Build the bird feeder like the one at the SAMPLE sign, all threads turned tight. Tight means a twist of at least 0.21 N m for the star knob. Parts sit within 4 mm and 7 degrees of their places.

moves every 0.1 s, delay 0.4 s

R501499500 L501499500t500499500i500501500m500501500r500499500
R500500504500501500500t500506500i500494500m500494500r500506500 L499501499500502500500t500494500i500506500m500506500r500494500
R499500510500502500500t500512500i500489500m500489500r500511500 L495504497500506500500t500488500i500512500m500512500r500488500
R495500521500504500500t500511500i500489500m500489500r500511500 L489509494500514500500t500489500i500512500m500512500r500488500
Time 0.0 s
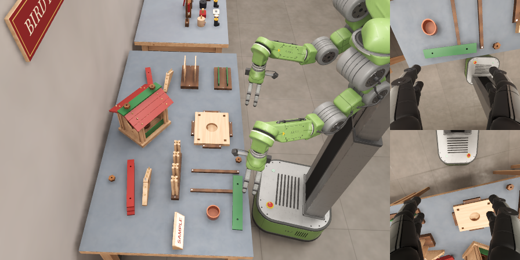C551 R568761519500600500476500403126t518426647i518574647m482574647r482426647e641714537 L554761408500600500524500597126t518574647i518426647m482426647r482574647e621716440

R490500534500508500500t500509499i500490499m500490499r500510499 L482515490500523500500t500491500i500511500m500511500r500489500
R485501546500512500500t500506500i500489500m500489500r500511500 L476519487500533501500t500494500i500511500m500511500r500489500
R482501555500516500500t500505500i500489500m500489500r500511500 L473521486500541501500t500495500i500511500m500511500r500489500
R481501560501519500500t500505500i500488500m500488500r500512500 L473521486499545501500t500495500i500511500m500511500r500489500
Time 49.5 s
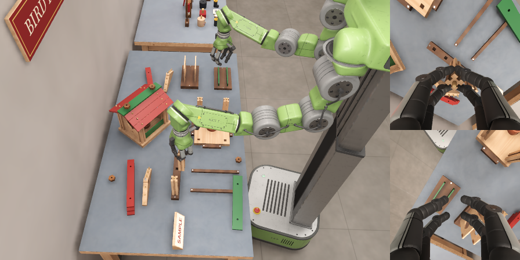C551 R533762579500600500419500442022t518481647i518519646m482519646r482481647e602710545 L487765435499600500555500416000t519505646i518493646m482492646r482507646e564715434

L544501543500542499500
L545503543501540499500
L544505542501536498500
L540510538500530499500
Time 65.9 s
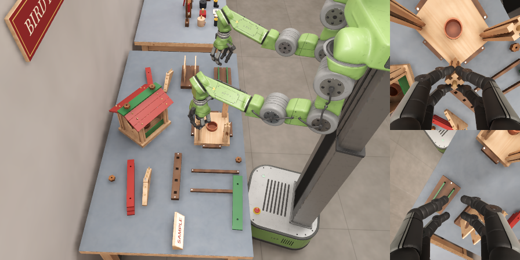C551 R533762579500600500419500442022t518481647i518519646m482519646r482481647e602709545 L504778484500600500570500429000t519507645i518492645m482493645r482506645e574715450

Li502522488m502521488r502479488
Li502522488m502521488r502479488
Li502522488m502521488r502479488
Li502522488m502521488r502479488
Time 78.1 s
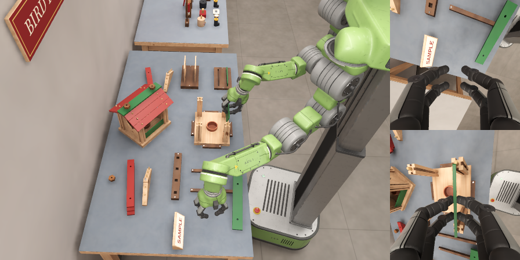C551 R538770500472595515596529497000t518493646i518508646m482508646r482493646e626716524 L512763372500600500597500524022t519519646i518481646m482481646r482519646e577709414

R504501501
R504501501
R504501501
R502501500500500499500
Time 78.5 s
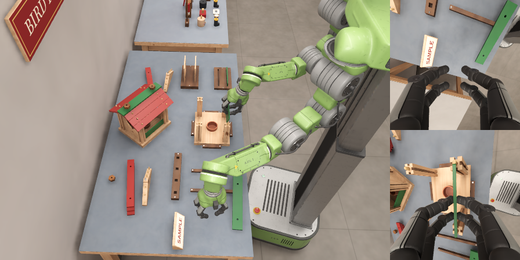C551 R538771501472595515596529497000t518493646i518508646m482508646r482493646e626717524 L512763372500600500597500524022t519519646i518481646m482481646r482519646e577709414

R500501500500500496500
R499501501500500494500
R499500501500500494500
R499500501500500494500
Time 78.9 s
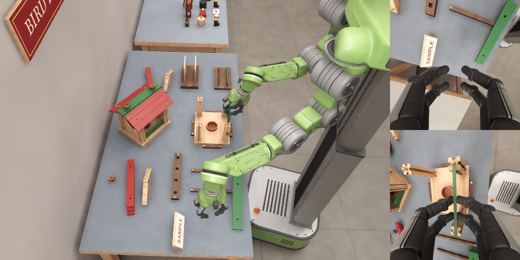C551 R540772501472595515596529497000t518493646i518508646m482508646r482493646e627717524 L512763372500600500597500524022t519519646i518481646m482481646r482519646e577709414

R499500501499500494500
R499500501499500494500
R499501501500500495500
R499501500500500495500
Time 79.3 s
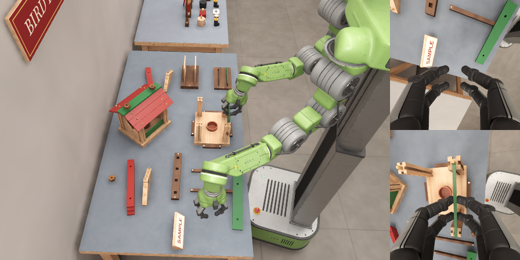C551 R539772501480597515598521497000t518493646i518508646m482508646r482493646e623716523 L512763372500600500597500524022t519519646i518481646m482481646r482519646e576709414

R500501500500500495500
R500501501500500497500
hold
hold
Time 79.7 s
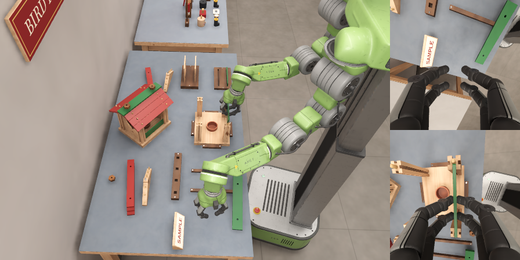C551 R538773501488598514599512497000t518493646i518508646m482508646r482493646e618714521 L512763372500600500597500524022t519519646i518481646m482481646r482519646e577709414

hold
R501500500500500499500
R500503500500500498500
R499509501499500497500
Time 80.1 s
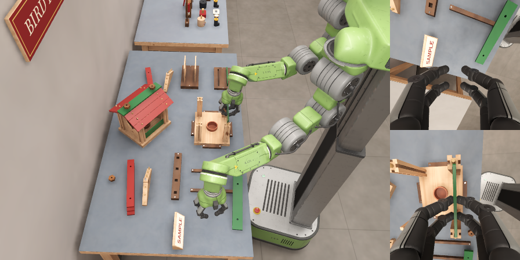C551 R538773501492599514600508497000t518493646i518508646m482508646r482493646e615713520 L512763372500600500597500524022t519519646i518481646m482481646r482519646e577709414

R499517501499500496500
R500526501500500496500
R500533500500500497500
R501536500
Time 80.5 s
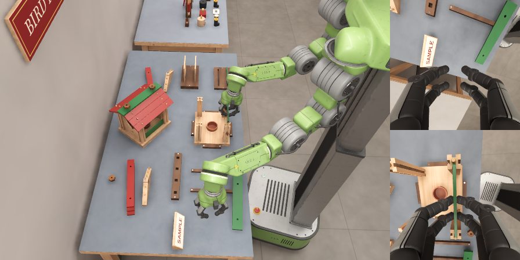C551 R538775501495599514600506497000t518493646i518508646m482508646r482493646e614713520 L512763372500600500597500524022t519519646i518481646m482481646r482519646e577709414

R501536501
R501531501
R501524500
R502516500
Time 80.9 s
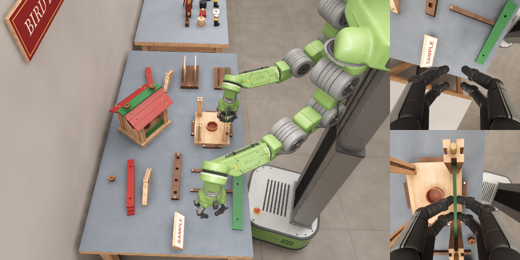C551 R537787501500599514600500497000t518493646i518508646m482508646r482493646e609716519 L512763372500600500597500524022t519519646i518481646m482481646r482519646e577709414

R502509501
R501503501
hold
hold
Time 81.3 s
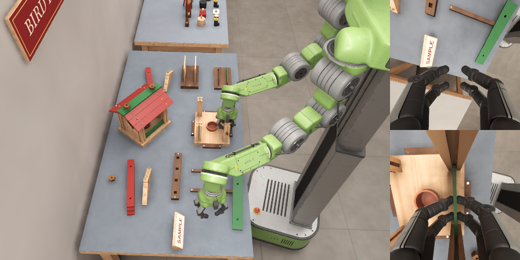C551 R537800501500599514600500497000t518493646i518508646m482508646r482493646e608721518 L512763372500600500597500524022t519519646i518481646m482481646r482519646e577709414

hold
Rt500510495i500486493m500486493r500514493
Rt500499500i500499500m500499500r500501500
Ri500501500m500501500r500499500
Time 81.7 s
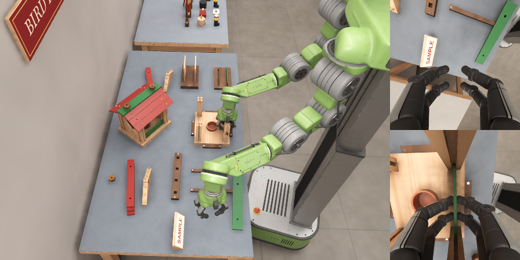C551 R537801500500599514600501497000t518493646i518509646m482508646r482493646e608722518 L513763372500600500597500524022t519519646i518481646m482481646r482519646e577709414

Rt500499500i500501500m500501500r500499500
Rt500498500i500502500m500501500r500498500
Rt500497500i500502500m500502500r500498500
Rt500492500i500507500m500507500r500492500
Ri500506500
hold
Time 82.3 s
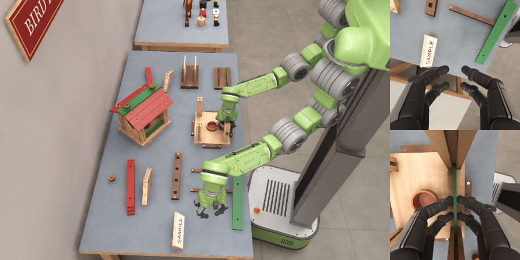C551 R537801501500599514600501497004t518491646i518511646m482511646r482491646e608722518 L512763372500600500597500524022t519519646i518481646m482481646r482519646e577709414

R501498501
R501494501
R501488500
R501479500
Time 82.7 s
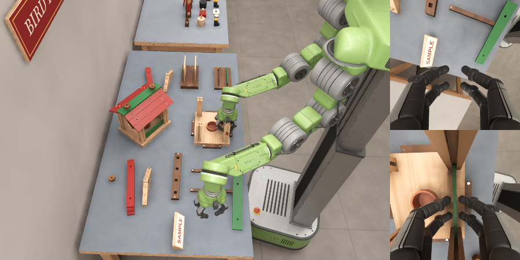C551 R537801501500599514600501497016t518484646i518516646m482516646r482485646e608722518 L512763372500600500597500524022t519519646i518481646m482481646r482519646e577709414

R502472501
R501468501
R501466501
R501463501
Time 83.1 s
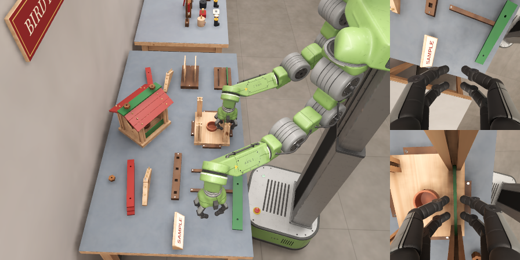C551 R537799501500599514600501497019t518482646i518518646m482518646r482482646e608721518 L512763372500600500597500524022t519519646i518481646m482481646r482519646e577709414

R501463504
R500463511500502499500
R498464521500504499500
R498470535500507499500
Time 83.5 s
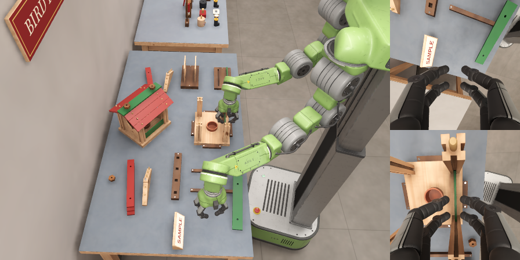C551 R537785501499599513600501497019t518482646i518518646m482518646r482482646e610717519 L512763372500600500597500524022t519519646i518481646m482481646r482519646e577709414

R498476547499510500500
R500485557498514500500
R501492562498518500500
R503496565499520500500
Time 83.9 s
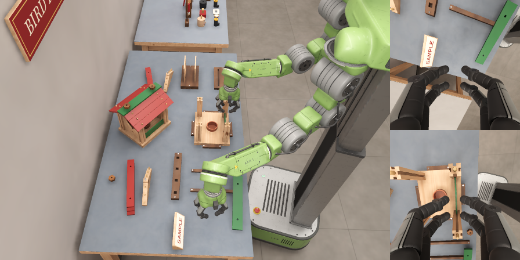C551 R537769505500599513600501494019t518482646i518518646m482518646r482482646e610711520 L512763372500600500597500524022t519519646i518481646m482481646r482519646e577708414

R505498565499521501500
R508500564498523501500
R510500564498524501500
R513500564499524501500
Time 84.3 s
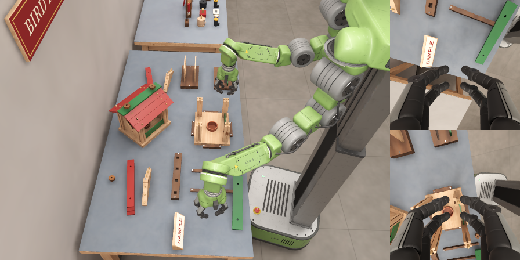C551 R536762529502600510596500473019t518482646i518518646m482518646r482482646e611708527 L512763372500600500597500524022t519519646i518481646m482481646r482519646e577709414

R515500564499523502500
R517501563499522502500
R519500562499521502500
R522501561500520502500
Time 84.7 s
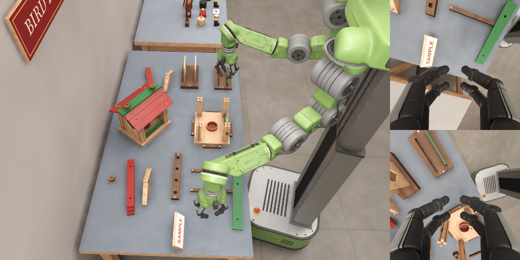C551 R539762556504600505582500443019t518482646i518518646m482518646r482482646e611709534 L512763372500600500597500524022t519519646i518481646m482481646r482519646e577709414

R523501559500518502500
R523501552500514501500
R521501543500511501500
R515501529501507500500
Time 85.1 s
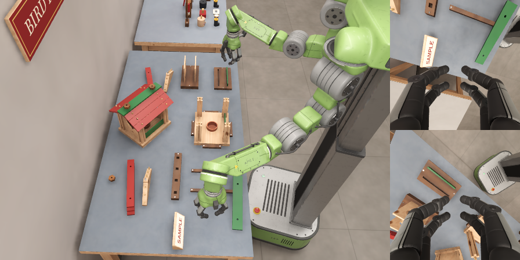C551 R546762583502600501559499419019t518482646i518518646m482518646r482482646e611710543 L512763372500600500597500524022t519519646i518481646m482481646r482519646e577709414

R509501517501503500500 L501499500
R505500507
hold
R501499500
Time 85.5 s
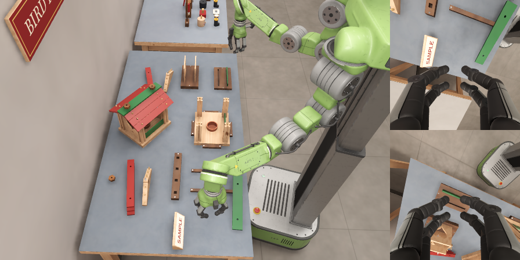C551 R556762606500600499539499408019t518482646i518518646m482518646r482482646e611710552 L512762372500600500597500524022t519519646i518481646m482481646r482519646e577709414

hold
Re500499500 Le500500500
R501497500e500496500 L501496500e500497500
R501492500e500493500 L501492500e500493500
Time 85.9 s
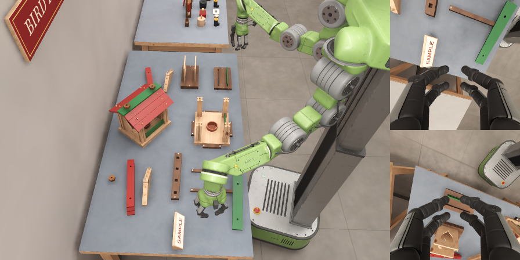C551 R558763610500600500536500407019t518482646i518518646m482518646r482482646e611710554 L512762372500600500597500524022t519519646i518481646m482481646r482519646e577708414

R501492499e500493500 L501491500e500493500
R501496499e500496500 Le500496500
hold
hold
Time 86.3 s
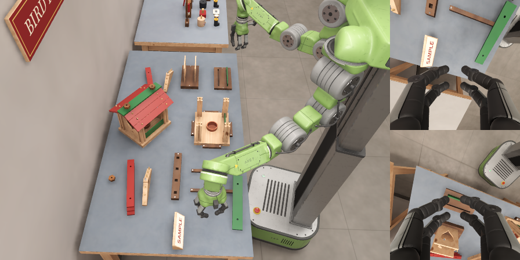C551 R558762611500600500537500407019t518482646i518518646m482518646r482482646e611709554 L512761372500600500597500524022t519519646i518481646m482481646r482519646e577708414

hold
B501499501
B503493505
B505483511
B509471518
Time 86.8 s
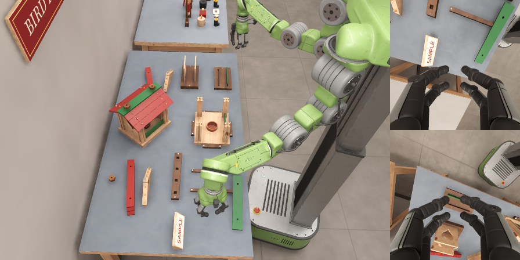C551 R558760610500600500537500407019t518482646i518518646m482518646r482482646e611707554 L512760372500600500597500524022t519519646i518481646m482481646r482519646e577706414

B513460524
B516451529
B517445533
R500500502 B519442536
